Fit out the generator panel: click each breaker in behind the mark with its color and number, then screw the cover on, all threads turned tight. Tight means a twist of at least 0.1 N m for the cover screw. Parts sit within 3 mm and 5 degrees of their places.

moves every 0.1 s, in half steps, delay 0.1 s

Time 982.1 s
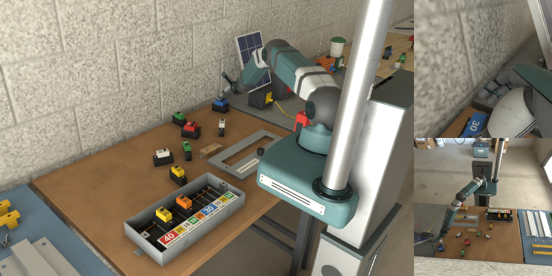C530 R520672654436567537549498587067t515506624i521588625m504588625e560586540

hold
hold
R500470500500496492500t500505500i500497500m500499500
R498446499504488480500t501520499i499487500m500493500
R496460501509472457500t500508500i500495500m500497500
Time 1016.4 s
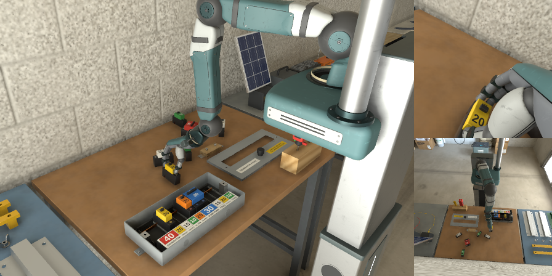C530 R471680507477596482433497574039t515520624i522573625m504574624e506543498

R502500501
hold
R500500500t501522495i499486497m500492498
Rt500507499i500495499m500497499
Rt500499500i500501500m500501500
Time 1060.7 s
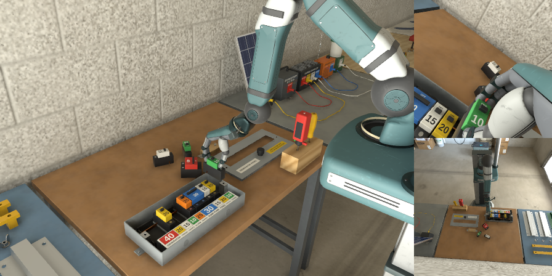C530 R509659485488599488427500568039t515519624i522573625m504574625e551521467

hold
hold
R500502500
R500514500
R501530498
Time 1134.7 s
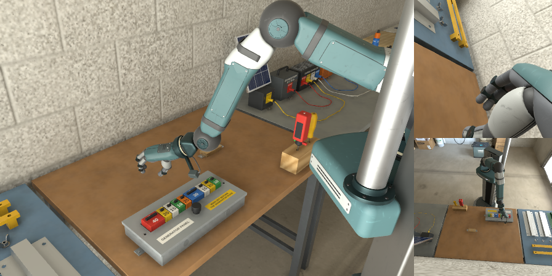C530 R461659472473589536404471500038t515520624i521574625m504573626e541541442

Rt500473499i495525499m501471460
Rt500475498i495523497m502480461
Rm501494471
Rm501499489
Rm500500495
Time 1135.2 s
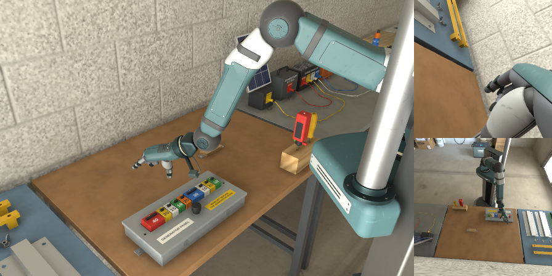C530 R461659472473589536404471500066t515492624i516603625m506543584e541541442

Rt500499500m500500497
hold
Rt500502501i500498501
R513504521499504498500t500512501i500487501
R530512553495512496500t500512501
R544518582493520494500t500512500i500488496
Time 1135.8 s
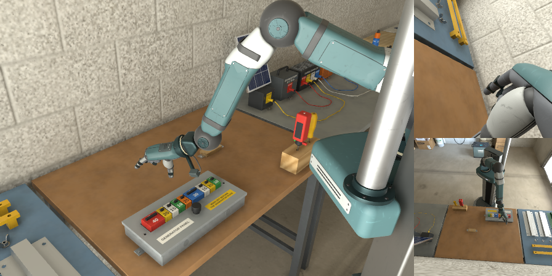C530 R463660475475590536404472503059t515495624i515595626m506543574e541541443

R553522602492524493500t500509495i500489487
R559524610492526491500t500511489i501488483
R562524613490526491500t501512483i501490487
R562524613490526491500t501510487i501490494
R564524615490526493500t501512492i501490498
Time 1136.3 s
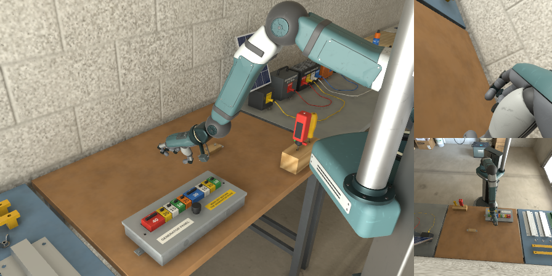C530 R476665499488594533405479524033t516512614i516577609m506543574e547543456

R564524615492526493500t501510497i501492500
R564526613490526493500t501511499
R564524613489526495500t500502500i500499500
R564524615489526495500t500502498i501493497m500500498
R564524615491524495500t500499500i500497500m500500501
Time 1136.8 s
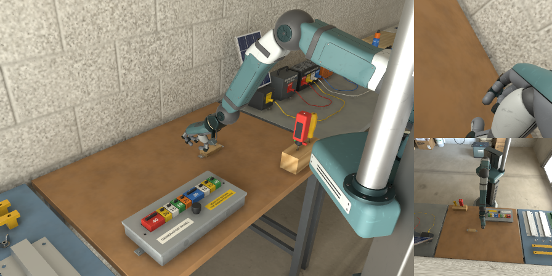C530 R495673531502597524414490550014t517526606i517567608m506543574e555551471

R564524613491524495500t500502500m500500501
R563524611489524495500t500502500i500498500m500500501
R561524608490522497500t501512496i502489495m500500497
R547534581494516498500t500501500i500501500m500501500
R527548544496508499500t500499501m500500501
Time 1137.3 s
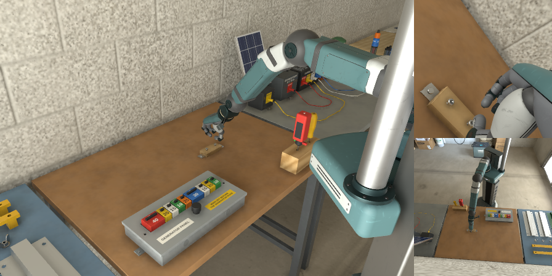C530 R511680560510599513427499568003t518533604i519558605m506543573e565565484

R510540516
R503518505
hold
R502498501
hold
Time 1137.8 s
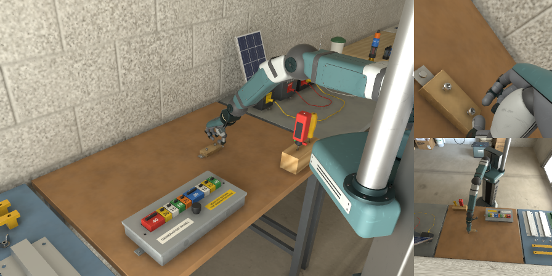C530 R513687564511599511428500570009t517529606i518565607m506543574e567575486

R498506499
R497516497
R497520497
R497520497
R497514497
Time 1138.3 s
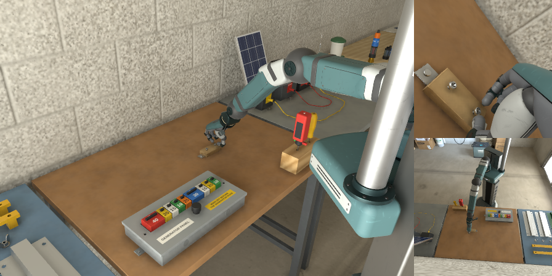C530 R512689563511599511428500570009t517529606i518565607m506543574e567578486

hold
hold
Rt500505500i500496500
hold
Ri500495500
Ri500496500
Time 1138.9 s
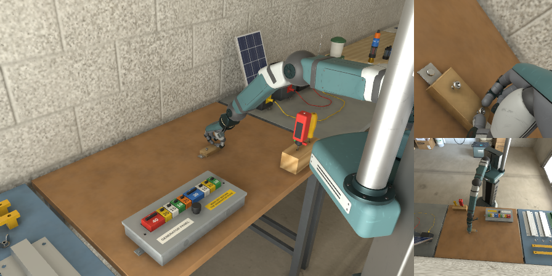C530 R512691563511599511428500569005t517533606i518562607m506543574e567580485

Rt500501500i500496500
Rt500501500i500496500
Rt500499500i500495500
Rt500500499i500499499m500500499
Ri500500499m500500498
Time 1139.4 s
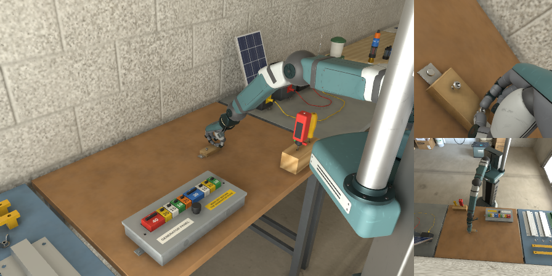C530 R512691563511599511428500569001t517534606i518557608m506543574e567580485

Rt500503499i500499499m500500497
Ri500499500m500500497
R500496500
R500492500m500501498
R500488500
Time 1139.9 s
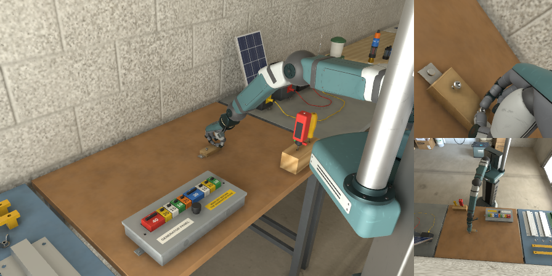C530 R512691563511599511428500569001t517535606i519557607m506543571e567579485

R500484500m500500499
R500482500
R502482501
R502480501
R498476493
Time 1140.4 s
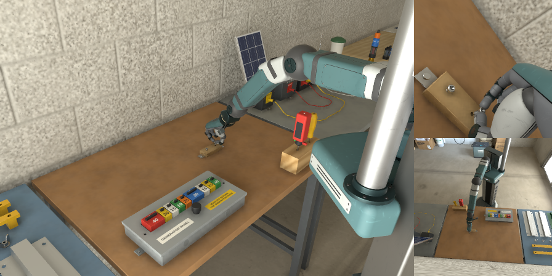C530 R512687563511599511428500569001t517535606i518557608m506544569e567575486

R488474465499498502500
R475474436498494501500
R465478414498490501500
R462482403498490501500
R462484399497490503500
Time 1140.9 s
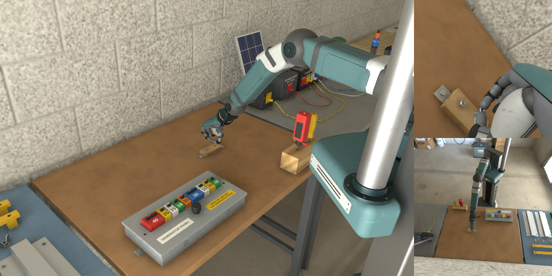C530 R507681551509599511425499566001t517535606i518557608m506544569e563563482

R462484399497488503500
R460484398496488501500
R460484398496488501500
R458484397498486501500
R457484399498486501500
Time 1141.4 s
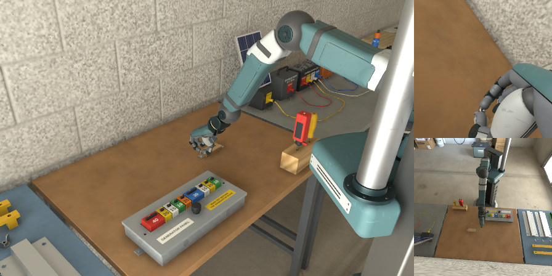C530 R497676524506599509418499558001t517535606i518557608m506544569e555550472

R460484398496486501500
R460484396496486501500
R458484396496486501500
R460484398497486503500
R460484398497484503500
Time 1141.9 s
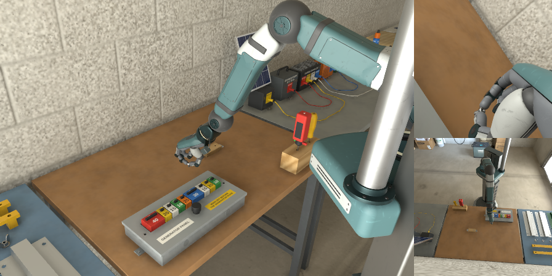C530 R486672497503600507411500546001t517535606i518557608m506544569e548543459

R458484396496484501500
R458484396496484501500
R460484396496484501500
R460484398496484501500
R460484396496484501500
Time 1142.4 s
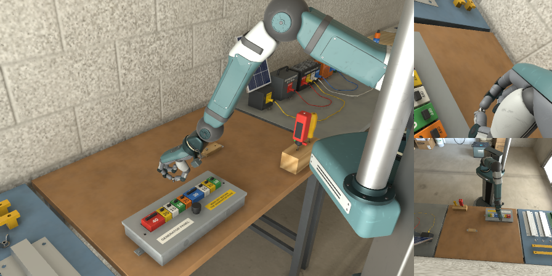C530 R476668470501600505405499533001t517535606i518557608m506544569e543538445

R460484396496484501500
R460484396496484501500
R460484396496484501500
R461490401496486501500
R468520417498488501500
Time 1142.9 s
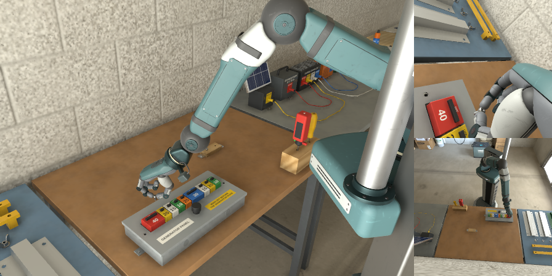C530 R465663442500600502402500518001t517535606i518557608m506544569e540536431

R477552437498490501500
R488570465
R495568488
R501540498
R501512498
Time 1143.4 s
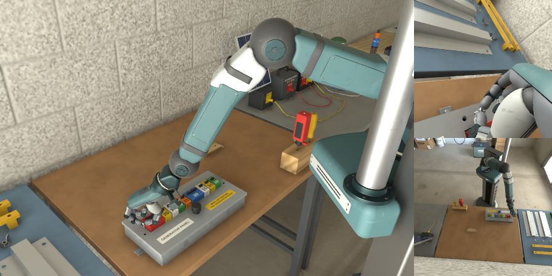C530 R460676429500600500401500511001t517535606i518557608m506544569e534548424

hold
hold
R504506499
R509512498
R506512500
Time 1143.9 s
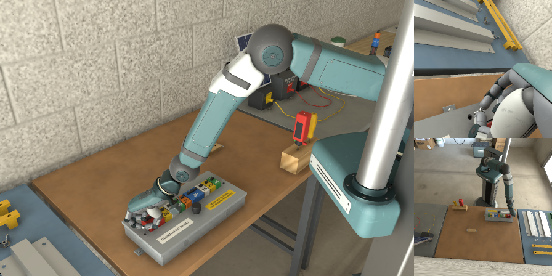C530 R460678429500600500401500511001t517535606i518557608m506544569e533549424

R499508502
R497506503
R499506502501500498500
R499504502
hold
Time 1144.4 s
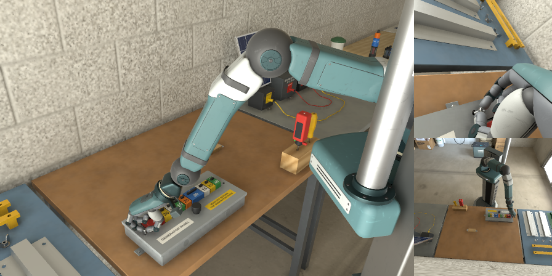C530 R460681429500600500401500511001t517535606i518557608m506544569e533551424

R498502501
hold
R500502500
R500502500
R500504500
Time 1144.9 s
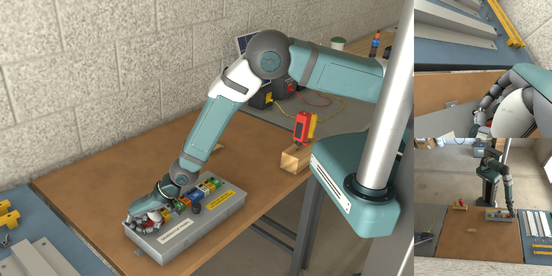C530 R460681429500600500401500511001t517535606i518557608m506544569e533552425

Rt501501500i500498499
hold
hold
R500502500
hold
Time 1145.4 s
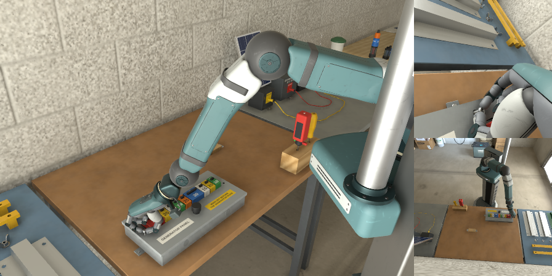C530 R460682429500600500401500511001t518535606i519557607m506544569e533553425

hold
hold
R502500499
hold
R502502499
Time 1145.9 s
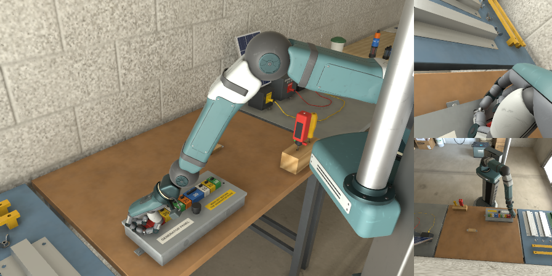C530 R460682429500600500401500511001t518534606i519557607m506544569e533553425

Rt500502499i500499500
R501502498
hold
hold
R500500500502498501500
Rt500501500
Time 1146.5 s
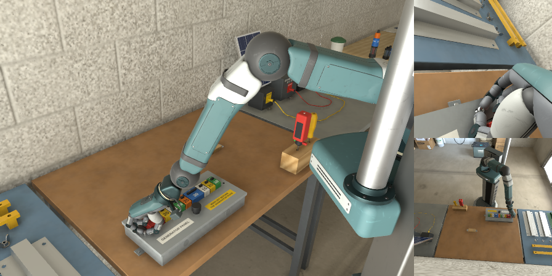C530 R460682429500600500401500511000t517535606i519557608m506543569e532553424

R500500500500500500500t500499500i500501500
Rt500496501i499503500
Rt500496500i499504500
hold
Rt500500499i499503500m500500502
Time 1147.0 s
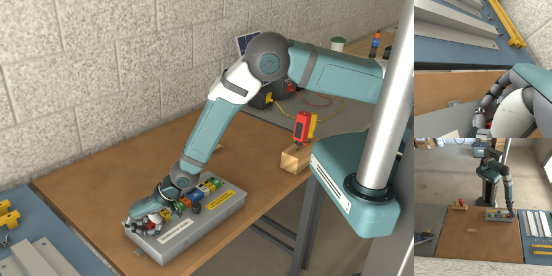C530 R460682429500600500401500511006t517531607i518560608m506543569e532553424

Ri500502500
R502496501t500499500i499503500m500500502
R502478501m500500502
R499456502i500502500m500500502
R500446508500502500500m500500502
R501450511m500500502
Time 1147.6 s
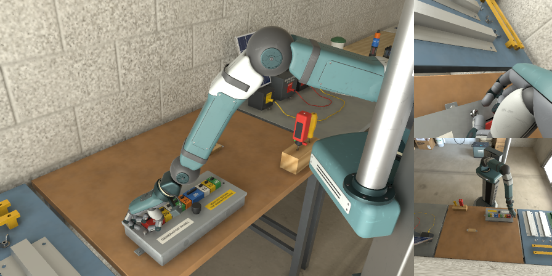C530 R460678429500600500401500511009t517530606i518564608m506543572e534549424

R500468508500502500500
hold
hold
hold
R502500501
R503498505
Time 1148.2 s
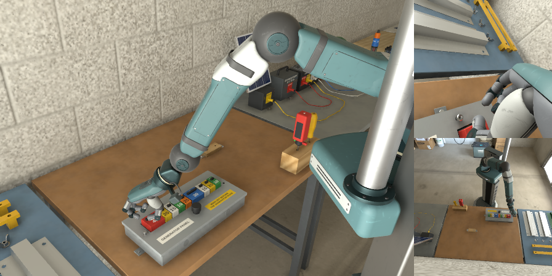C530 R460671431500600500401500512009t517530606i518565608m506543574e536543425

R510488528500504500500
R522480559502510501500
R534490594502514499500
R543504621504518499500
R546514633504520499500
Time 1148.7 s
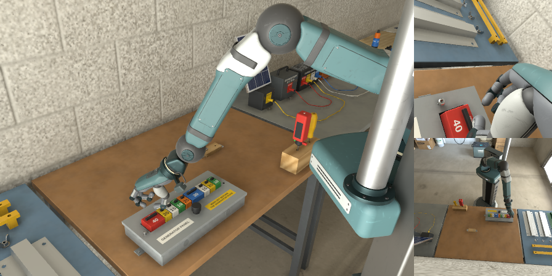C530 R465668442500600501402500518009t517530606i518565608m506543574e538540431

R547516635504520499500
R549514636507520498500
R549512636507518498500
R549514636505520497500
R551514636505520497500
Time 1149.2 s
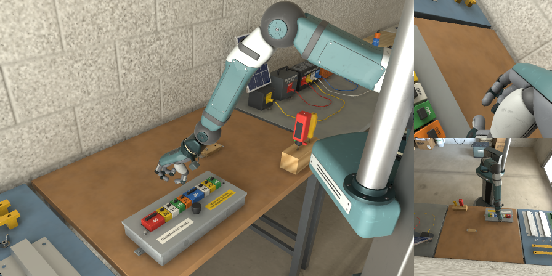C530 R477672478502600506407500536009t517530606i518565608m506543574e543543449

R551514636505518497500
R549514636505518497500
R549514636504518499500
R551514636505518497500
R551512636505516497500
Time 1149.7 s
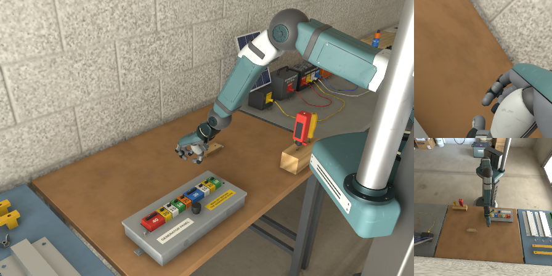C530 R488676510505600508414500551009t517530606i518565608m506543574e551550467

R549512636505514497500
R548514631505514497500
R545518622505512497500
R533532585504508499500
R518546545
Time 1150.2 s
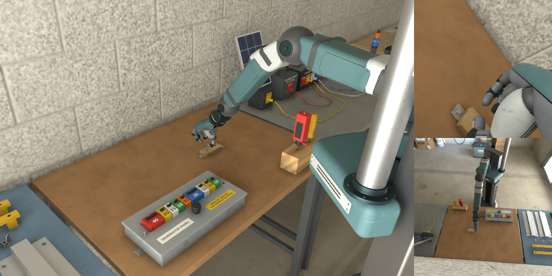C530 R501680546510599511422501563009t517530606i518565608m506543574e561564480

R506534516502502501500
hold
R502500501
hold
hold
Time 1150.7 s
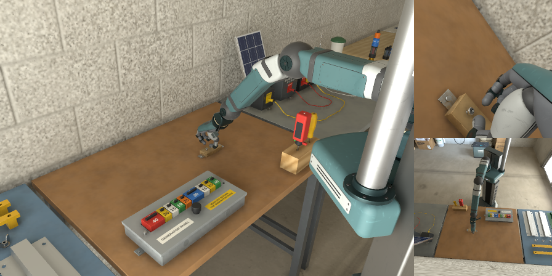C530 R504687555510599512424500565009t517530606i518565608m506543574e562573483

R497510497
R495520496500498500500
R495522496
R495518494
R497510497
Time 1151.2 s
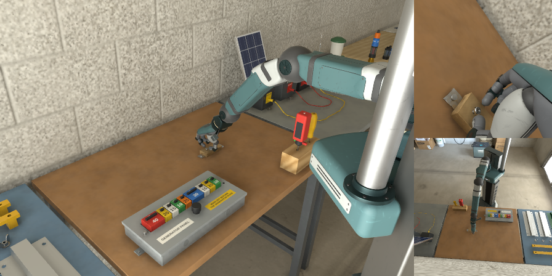C530 R504689554510599512424500565009t517530606i518565608m506543574e562576482

hold
hold
Rt500505500i500495500
hold
hold
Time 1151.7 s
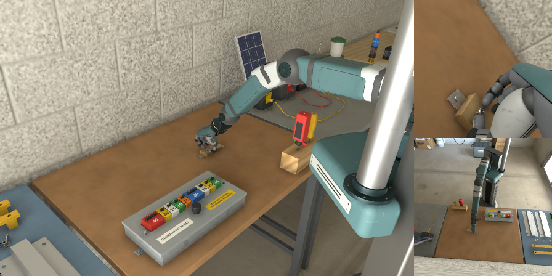C530 R503691554510599512424500564006t517532606i518562607m506543574e562577482

Ri500495500
hold
Rt500502500i500496501
Rt500499500i500499500
Rt500499499m500500498
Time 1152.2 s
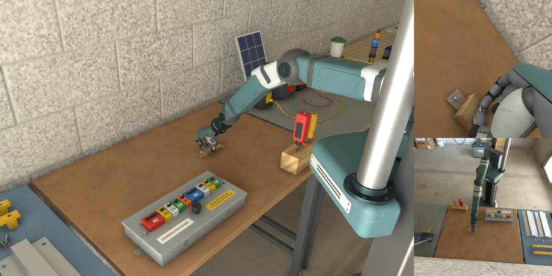C530 R503691554510599512424500564001t517535607i518558608m506543574e562577482

Rt501501499i501498499m500500497
Rm500500497
Rm500500497
R501498498
R500494500i500499500
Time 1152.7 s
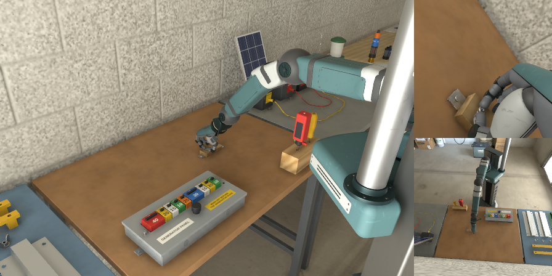C530 R503691554510599512424500564001t518534606i519557607m506543570e562577482

R500488500
R502484501
R502482501
R500482500
R500480500
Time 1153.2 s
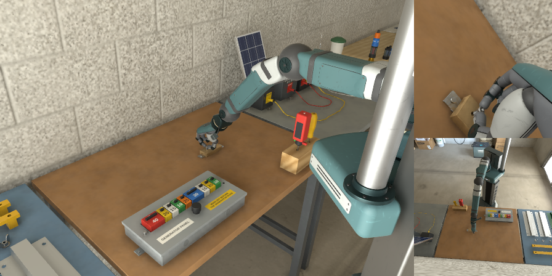C530 R503688554510599512423500564001t518534606i519557608m506543570e562574482

R501476496
R507474469
R515472438497500503500
R519474416494502505500
R522478404494502505500
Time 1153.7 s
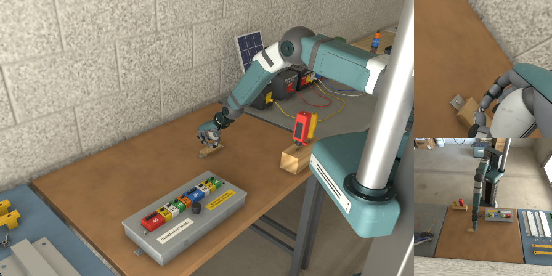C530 R505682547509599511423499564001t518534606i519557608m506543569e561563481

R522480398494500505500
R523480396493500504500
R522482398493500504500
R522482398493500504500
R523482396493498504500
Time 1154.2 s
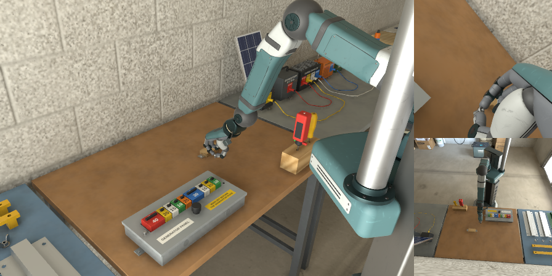C530 R512676518504600506424499565001t518534606i519557608m506543569e560544473

R523482396493496502500
R521482396493496502500
R519490403493496504500
R513518435
R505544468
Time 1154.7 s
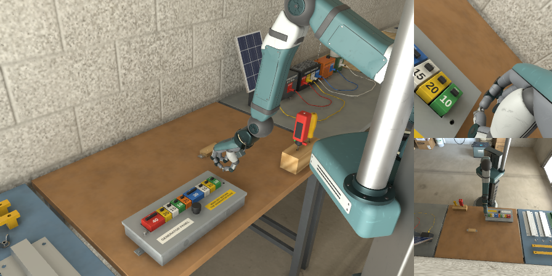C530 R517672491500600501422499563001t518534606i519557608m506543569e557533464

R499536489
hold
hold
R501500498
hold
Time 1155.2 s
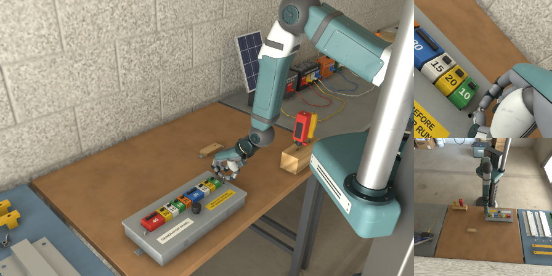C530 R518678489500600500422500563001t518534606i519557608m506543569e554538464

hold
R500500500
hold
hold
R502508501
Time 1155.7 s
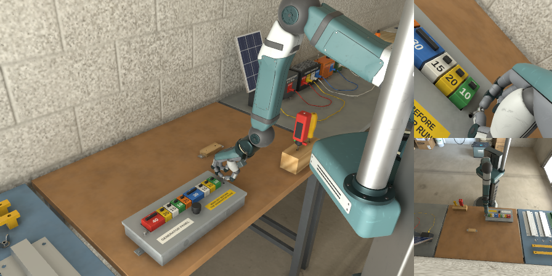C530 R518678489500600500422500563001t518534606i519557608m506543569e554538464

R502512501499502502500
R502510501
R499508502
R499506504
R499504502
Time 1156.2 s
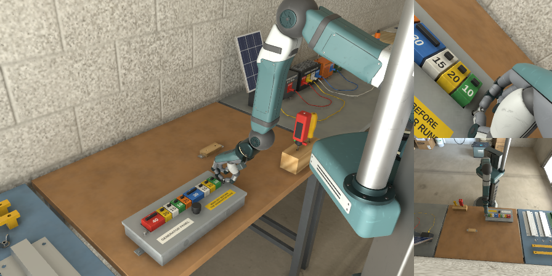C530 R518680489500600500423500563001t518534606i519557608m506543569e554541465

R501504502
hold
R499502502500500500500
R499502502
R499504502
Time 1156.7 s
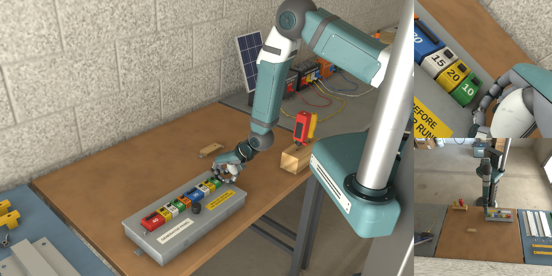C530 R518681490500600500423500563001t518534606i519557608m506543569e554542465

hold
R500502500
R500502500
hold
hold
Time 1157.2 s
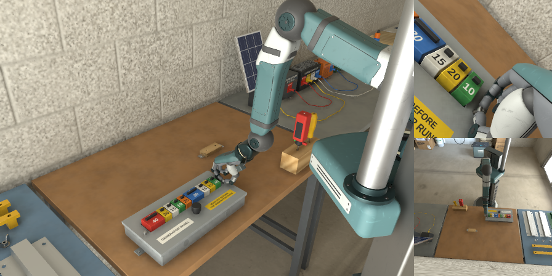C530 R518682490500600500423500563001t518534606i519557608m506543569e553542465

hold
hold
R499502498
R499502498500498500500
R499502498
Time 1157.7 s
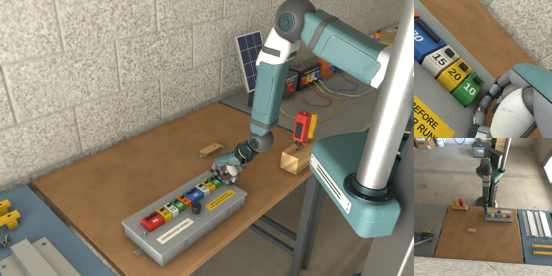C530 R517682489500600500423500563001t518535606i519557608m506543569e553543465

hold
R501502498
Ri500499499
hold
Rt500501500i500499500
Rt500499500i500501500
Rt500496501i500504500
R499500502t501495501i500504500
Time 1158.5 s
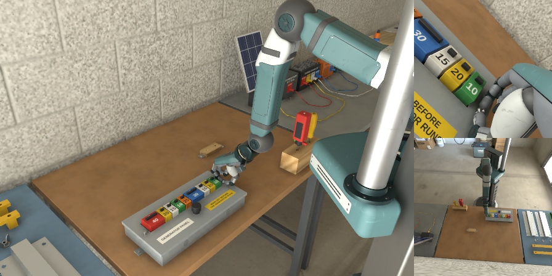C530 R517683489500600500422500563001t517534606i519556607m506543569e553543465

hold
R502496501t500496500i499505501m500500501
R502478501i499504500m500500503
R501458502t500500499i499503500m500500504
R505448506500502500500
